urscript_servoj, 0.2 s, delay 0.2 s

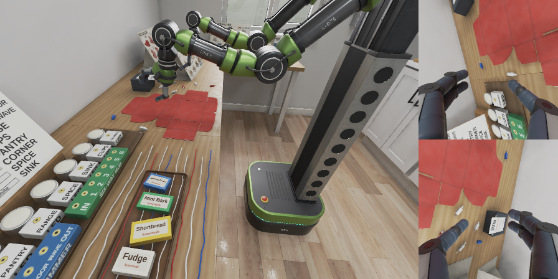R joints 1 34 77 2 -106 -23, 760 -190 191, 65 27 -71, 65 27 71, 70, tips 0 -44 145, 12 43 147, -12 43 147. L joints 1 38 71 2 -104 -28, 775 187 191, 63 -32 -71, -63 33 -71, 70, tips 0 44 146, 12 -43 147, -12 -43 147. Torso joints 659. Base. Camera 495 886 506, 4 -79 -62, -100 -8 4
servoj([0.0196, 0.6012, 1.3369, 0.0387, -1.8561, -0.3992]) # right
rq_move(114) # right
set_thumb([0.000, -0.044, 0.145]) # right
set_index([0.012, 0.043, 0.147]) # right
set_middle([-0.012, 0.043, 0.147]) # right
servoj([0.0250, 0.6578, 1.2402, 0.0381, -1.8180, -0.4931]) # left
rq_move(114) # left
set_thumb([0.000, 0.044, 0.146]) # left
set_index([0.012, -0.043, 0.147]) # left
set_middle([-0.012, -0.043, 0.147]) # left
set_torso([0.659])
set_base([0.000, 0.000, 0.0000])

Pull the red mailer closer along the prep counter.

servoj([0.0194, 0.5983, 1.3281, 0.0384, -1.8448, -0.3996]) # right
rq_move(113) # right
set_index([0.012, 0.043, 0.146]) # right
set_middle([-0.012, 0.043, 0.146]) # right
servoj([0.0255, 0.6560, 1.2316, 0.0382, -1.8076, -0.4938]) # left
rq_move(113) # left
set_thumb([0.000, 0.045, 0.146]) # left
set_torso([0.616])
set_base([0.000, 0.000, 0.0003])
